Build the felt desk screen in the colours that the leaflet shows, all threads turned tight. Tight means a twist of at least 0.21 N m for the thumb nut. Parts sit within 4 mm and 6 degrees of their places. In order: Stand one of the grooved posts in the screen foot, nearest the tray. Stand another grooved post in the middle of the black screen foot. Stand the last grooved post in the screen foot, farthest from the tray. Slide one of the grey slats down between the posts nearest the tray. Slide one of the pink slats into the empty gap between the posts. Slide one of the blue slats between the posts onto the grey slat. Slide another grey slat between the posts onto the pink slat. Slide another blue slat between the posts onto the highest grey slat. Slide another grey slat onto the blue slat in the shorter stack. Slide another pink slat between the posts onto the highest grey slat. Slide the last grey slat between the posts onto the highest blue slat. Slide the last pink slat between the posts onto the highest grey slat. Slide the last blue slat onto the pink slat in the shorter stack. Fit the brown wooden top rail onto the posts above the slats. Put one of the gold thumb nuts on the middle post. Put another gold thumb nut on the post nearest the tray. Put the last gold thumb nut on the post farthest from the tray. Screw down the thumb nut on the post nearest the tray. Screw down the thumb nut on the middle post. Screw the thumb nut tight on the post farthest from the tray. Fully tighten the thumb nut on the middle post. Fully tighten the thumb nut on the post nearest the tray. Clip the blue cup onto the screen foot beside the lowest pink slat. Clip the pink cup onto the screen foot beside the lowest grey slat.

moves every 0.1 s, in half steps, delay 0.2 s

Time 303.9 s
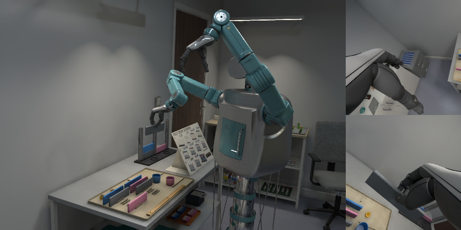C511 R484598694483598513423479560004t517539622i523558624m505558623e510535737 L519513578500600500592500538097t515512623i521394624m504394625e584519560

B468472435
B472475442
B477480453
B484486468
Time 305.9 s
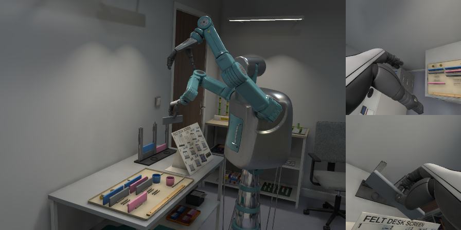C511 R503598748486598517436479574004t517539622i523558624m505558623e548537788 L512513621500600500599500516097t515512623i521394624m504394625e570519592

R479506602503486497500
R478506604503484497500e578562578
R476506605504484499500e577578570
R476508608504484499500e576570554
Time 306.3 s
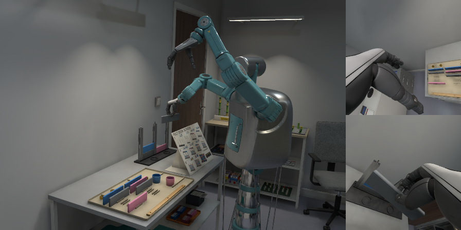C511 R498599772487598516427479565004t517539622i523558624m505558623e563546805 L512513621500600500599500516097t515512623i521394624m504394625e570519592

R476508608504482499500e574550538
R476506605504482499500
R475506604503484497500
R473510605503484497500
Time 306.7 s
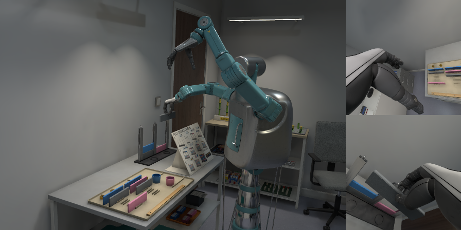C511 R494600792486598517420479556004t517539622i523558624m505558623e579558815 L512513621500600500599500516097t515512623i521394624m504394625e570519592

R473510605504484499500
R475512604504484499500
R475512601504486499500
R475514595504488499500
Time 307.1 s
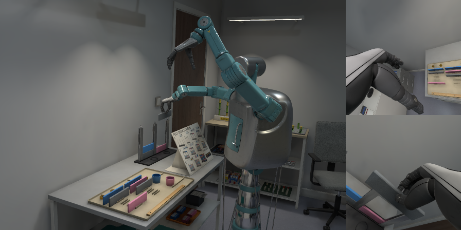C511 R488603815487597518414480546004t517539622i523558624m505558623e586563817 L512513621500600500599500516097t515512623i521394624m504394625e570519592

R476518580501490499500
R480520553500492500500
R486522526
R492514509
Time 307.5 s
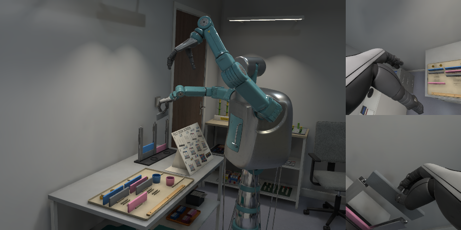C511 R483607832486597518410480539004t517539622i523558624m505558623e585563817 L512513621500600500599500516097t515512623i521394624m504394625e570519592

hold
hold
hold
R501506499500504500500
R501514499499506501500
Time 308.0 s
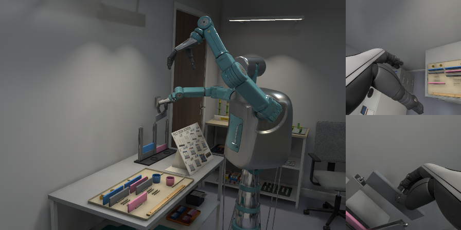C511 R482608833486597518410480539004t517539622i523558624m505558623e584562817 L512513621500600500599500516097t515512623i521394624m504394625e570519592

R501520501497506500500
R501522501497506500500
R500524500
R500524500499502501500
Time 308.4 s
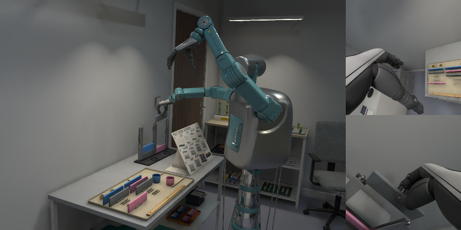C511 R483612833487598517412480543004t517539622i523558624m505558623e583562816 L512513621500600500599500516097t515512623i521394624m504394625e570519592

R500516497
R497508494
R497504494499500501500
R499504499496500501500
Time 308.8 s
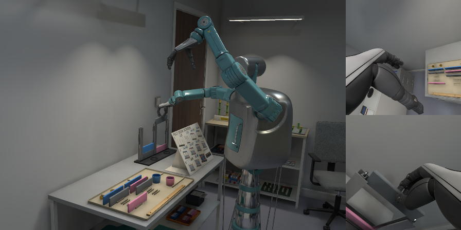C511 R482615832486598517413480544004t517539622i523558624m505558623e583562816 L512513621500600500599500516097t515512623i521394624m504394625e570519592

R501506504494500503500
R503508506492500506500
R503510503492500506500
R503510503493500504500
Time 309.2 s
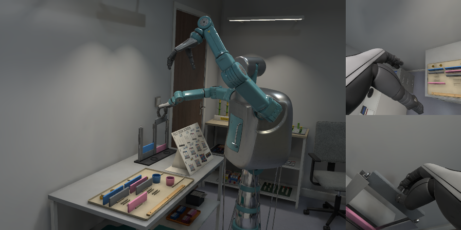C511 R482617832484598513413480545004t517539622i523558624m505558623e584563816 L512513621500600500599500516097t515512623i521394624m504394625e570519592

R501514504
R501520504497500500500
R503514503
R501506501
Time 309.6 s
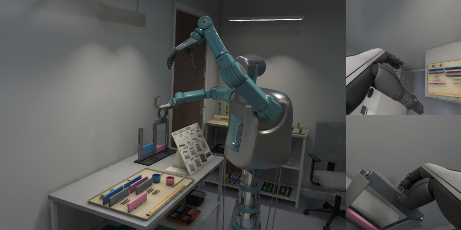C511 R483619833482598509413480546004t517539622i523558624m505558623e584564817 L512513621500600500599500516097t515512623i521394624m504394625e570519592

hold
hold
R500512500
R500530500
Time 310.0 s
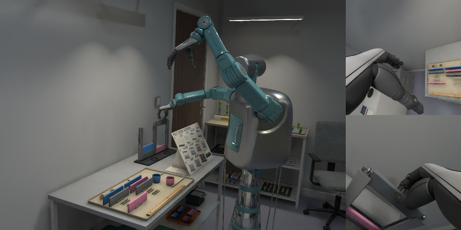C511 R483621833482598509413480546004t517539622i523558624m505558623e584564817 L512513621500600500599500516097t515512623i521394624m504394625e570519592

R500554500
R500576500
R500592500
R500602500e460520484
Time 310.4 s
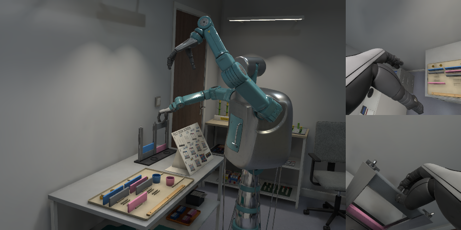C511 R483634833482598509413480546004t517539622i523558624m505558623e581564816 L512513621500600500599500516097t515512623i521394624m504394625e570519592

R500602500
R500596500
R500574500
R501554499
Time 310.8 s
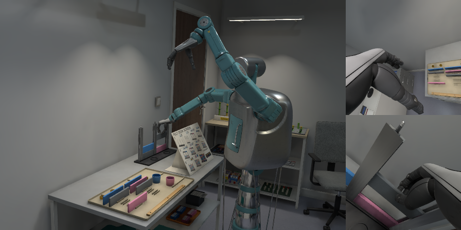C511 R483653833482598509413480546004t517539622i523558624m505558623e572569812 L512513621500600500599500516097t515512623i521394624m504394625e570519593

R500536500
R500526500
R500514500
hold
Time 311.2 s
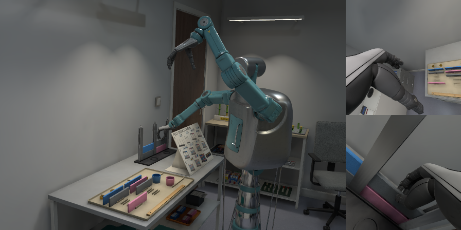C511 R483662833482598509413480546004t517539622i523558624m505558623e568574809 L512513621500600500599500516097t515512623i521394624m504394625e570519593

hold
hold
Rt500508497i500496499m500496499
Rt501500500i500499500m500499500
Rt500499500i500501500m500501500
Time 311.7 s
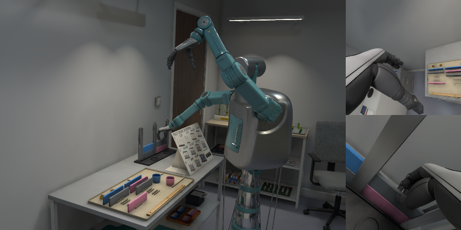C511 R483663833482598509413480546005t517539622i523558624m505558623e568574809 L512513621500600500599500516097t515512623i521394624m504394625e570519593

Rt500499500i500502500m500502500
Rt500499500i500503500m500503500
Rt500498500i500503500m500503500
Rt499491501i500508501m500507501
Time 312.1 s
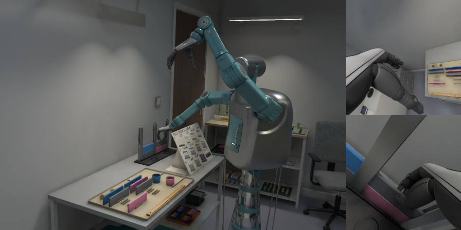C511 R483662833482598509413480546008t517537623i523560624m505560623e568574809 L512513621500600500599500516097t515512623i521394624m504394625e570519593

Rt498490501i499507501m500507501
Rt498491501m499506501
Rt499494501m499503501
hold
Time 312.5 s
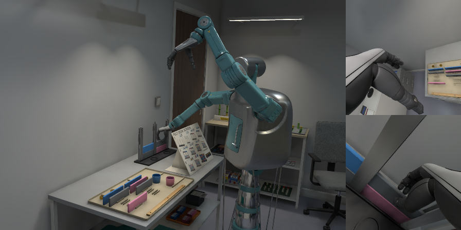C511 R483662833482598509413480546025t516528624i522568625m505567624e568574809 L512513621500600500599500516097t515512623i521394624m504394625e570519593

Ri499501501m500501501
R500494500i499501500
R500482500
R499462501
R500440503
